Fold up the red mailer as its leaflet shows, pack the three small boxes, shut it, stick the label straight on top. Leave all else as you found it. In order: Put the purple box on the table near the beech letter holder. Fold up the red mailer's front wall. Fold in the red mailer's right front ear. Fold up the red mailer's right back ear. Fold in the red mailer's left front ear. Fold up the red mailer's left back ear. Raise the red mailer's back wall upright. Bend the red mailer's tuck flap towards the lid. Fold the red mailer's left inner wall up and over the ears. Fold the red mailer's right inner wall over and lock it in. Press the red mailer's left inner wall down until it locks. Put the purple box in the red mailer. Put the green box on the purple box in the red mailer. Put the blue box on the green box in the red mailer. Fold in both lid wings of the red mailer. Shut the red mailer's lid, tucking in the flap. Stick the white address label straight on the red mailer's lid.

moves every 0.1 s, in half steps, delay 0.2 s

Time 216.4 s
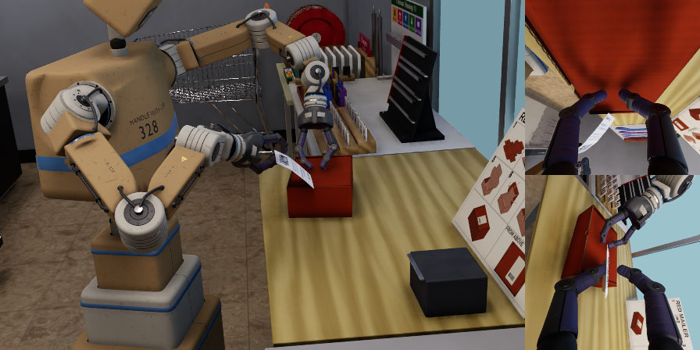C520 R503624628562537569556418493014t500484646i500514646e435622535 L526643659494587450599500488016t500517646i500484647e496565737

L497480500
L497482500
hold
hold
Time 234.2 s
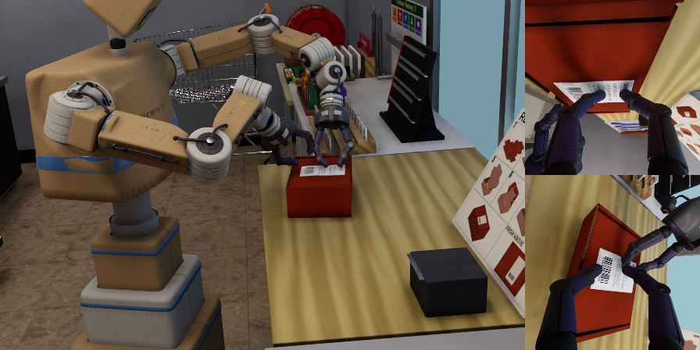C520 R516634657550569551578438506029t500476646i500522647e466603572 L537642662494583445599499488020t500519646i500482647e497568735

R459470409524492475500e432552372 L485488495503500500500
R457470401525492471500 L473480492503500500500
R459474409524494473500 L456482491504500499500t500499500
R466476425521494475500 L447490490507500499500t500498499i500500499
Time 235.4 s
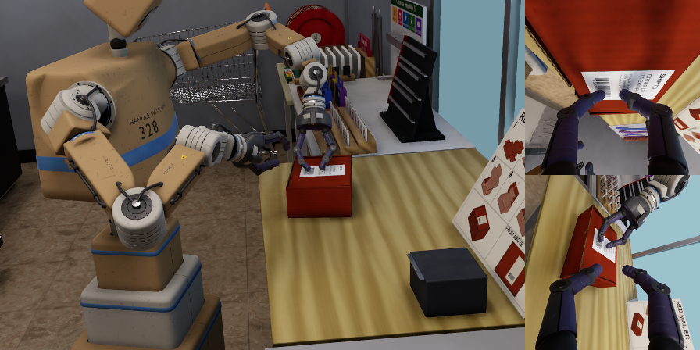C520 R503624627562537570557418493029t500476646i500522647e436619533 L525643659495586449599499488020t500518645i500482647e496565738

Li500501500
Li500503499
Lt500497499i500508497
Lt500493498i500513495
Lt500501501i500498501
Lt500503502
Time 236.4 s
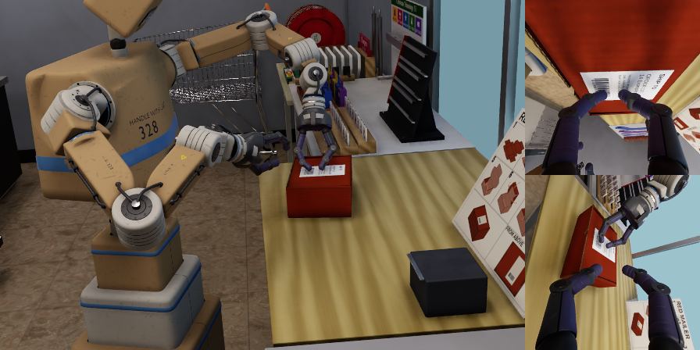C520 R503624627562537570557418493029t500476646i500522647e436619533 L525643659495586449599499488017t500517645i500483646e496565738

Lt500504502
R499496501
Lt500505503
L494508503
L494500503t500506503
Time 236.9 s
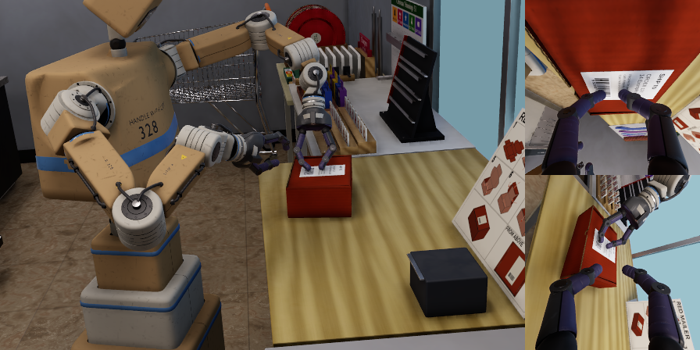C520 R503624628562537570557418493029t500476646i500522647e436619534 L525643659495586449599499488018t500517645i500482646e496565738

L496492501
L499486501501500501500
L499482501
L499484501t500498498
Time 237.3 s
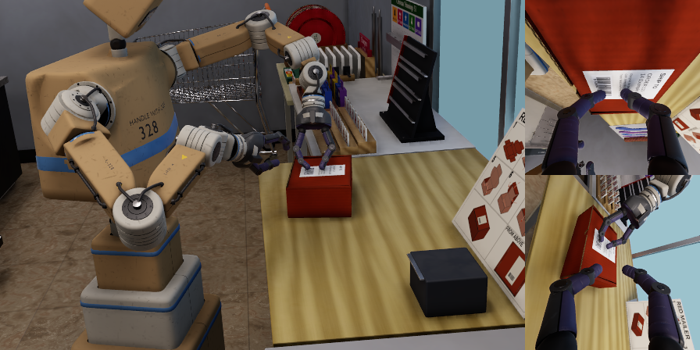C520 R503624628562537570557418493029t500476646i500522647e436619534 L525642659494586450599500488023t500522648i500482646e495565738

L497488500t500496498
hold
hold
hold
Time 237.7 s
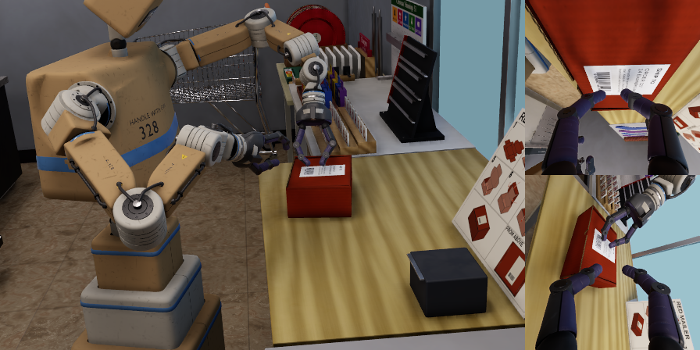C520 R503624628562537570557418493029t500476646i500522647e436619534 L525640659494586450599500488020t500519646i500482646e495563738

Rt500493500i500508500 L501498504t500508500i500492500
Rt500485500i500516500 L504498507t500520500i500480500
L510498510t500520500i500479500
L511496512
L512496513
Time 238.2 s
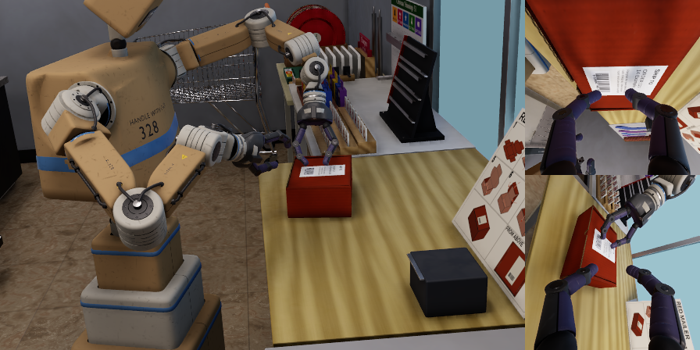C520 R503624628562537570557418493053t500464647i500534647e436619534 L526640661494586450599500488051t500535647i500468647e495564738

L514496515
L512502513
L510508510
L504518507
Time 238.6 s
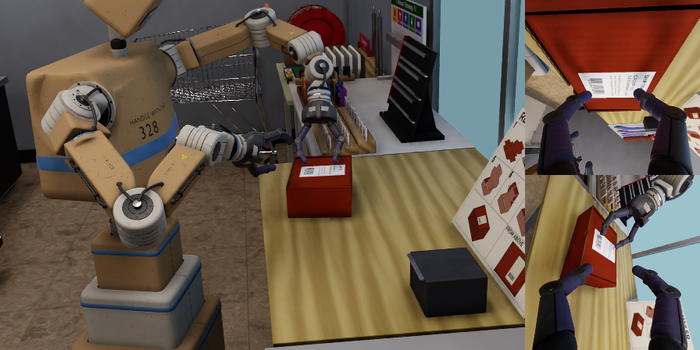C520 R503624628562537570557418493060t500462646i500538647e436619534 L529640663494586450599500488063t500540646i500461647e495564739

L500522503
L499518501
L497514500
L497506500t500502500
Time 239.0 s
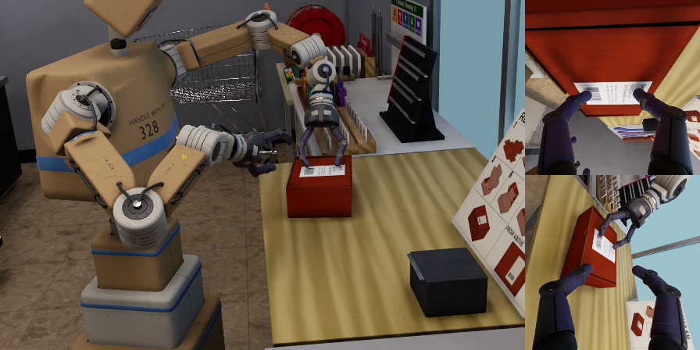C520 R503624628562537570557418493060t500462646i500538647e436619534 L530643664495586450599499488062t500539646i500460647e495565739

L496498498
L495488488t500503500
L492478474
L492482459t500501500
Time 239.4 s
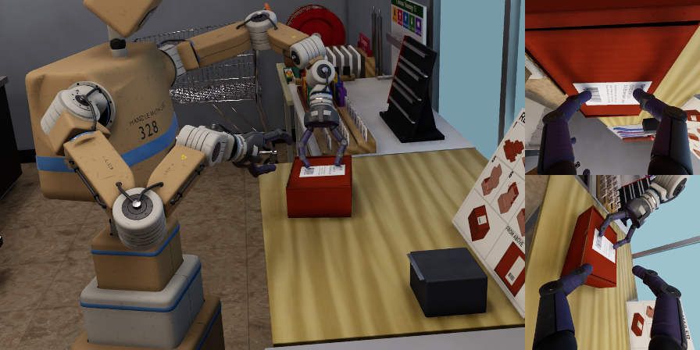C520 R503624628562537570557418493060t500462646i500538647e436619534 L530642663494586450599499488063t500540646i500460647e496565738

L490494452
L491510461t500499500
L494518476
L497518491
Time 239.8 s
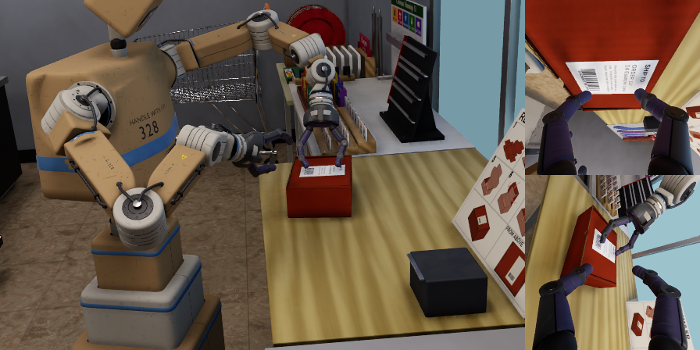C520 R503624628562537570557418493060t500462646i500538647e436619534 L529641655494587450599500488064t500541646i500460647e497565732

L497514500
L496510501
L496500504t500501501
L497484514503500503500
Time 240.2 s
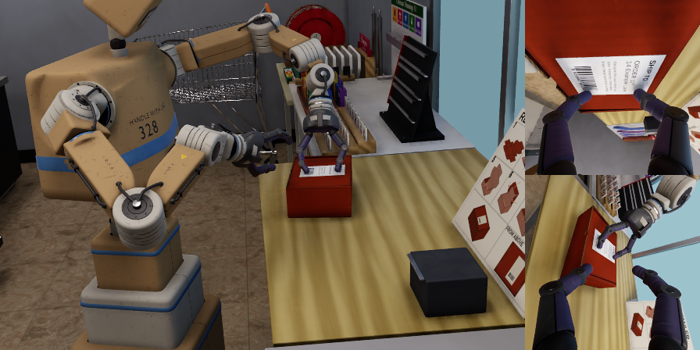C520 R503624628562537570557418493060t500462646i500538647e436619534 L529643653495586450599499488063t500540645i500461646e497566731

L498464530
L499446555504500502500
L500438579506500500500
L501436595507502499500e470452550
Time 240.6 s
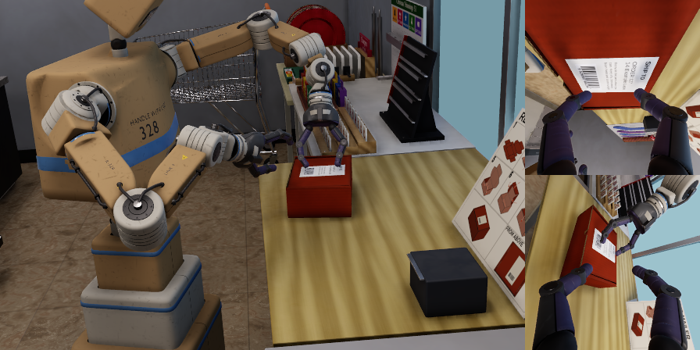C520 R503624628562537570557418493060t500462646i500538647e436619534 L529637659494587451599500488064t500541646i500460647e496562735

L499438599507502499500
L502440599508500500500
L501444592507500502500
L502452575506500500500
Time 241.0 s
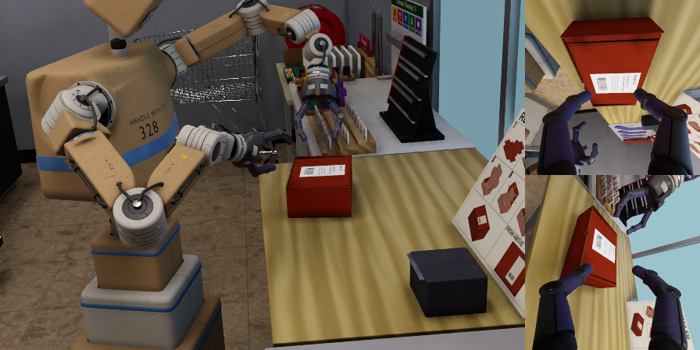C520 R503624628562537570557418493060t500462646i500538647e436619534 L530625679495589455599499488064t500541646i500460647e489553746

L500466550
L499482525
hold
L496498501
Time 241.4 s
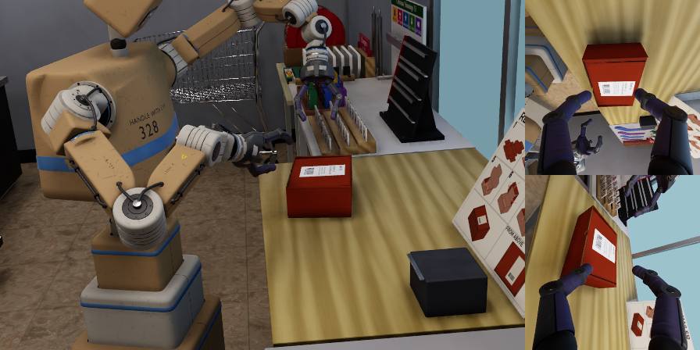C520 R503624628562537570557418493060t500462646i500538647e436619534 L530618691495590457599500488064t500541646i500460647e485550751

hold
hold
hold
hold
hold
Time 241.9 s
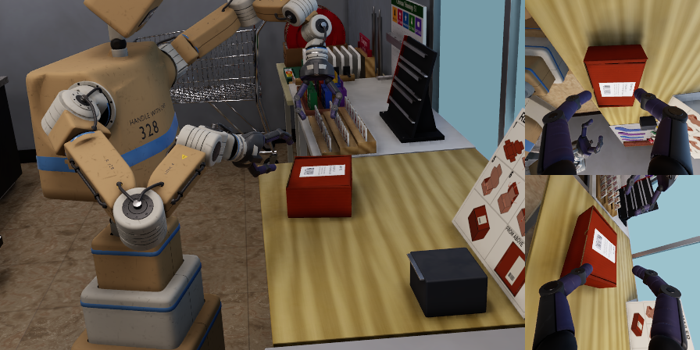C520 R503624628562537570557418493060t500462646i500538647e436619534 L530618691495590457599500488064t500541646i500460647e484549751

hold
hold
hold
hold
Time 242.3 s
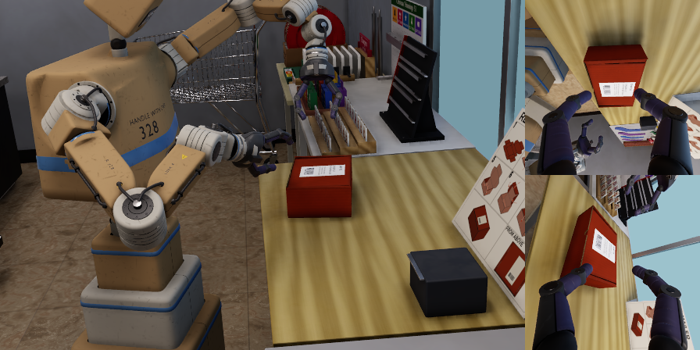C520 R503624628562537570557418493060t500462646i500538647e436619534 L530618691495590457599500488064t500541646i500460647e484549751

hold
hold
hold
hold
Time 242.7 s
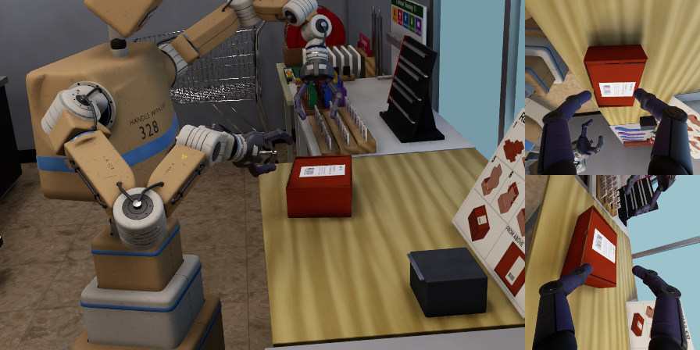C520 R503624628562537570557418493060t500462646i500538647e436619534 L530618691495590457599500488064t500541646i500460647e484549751

done
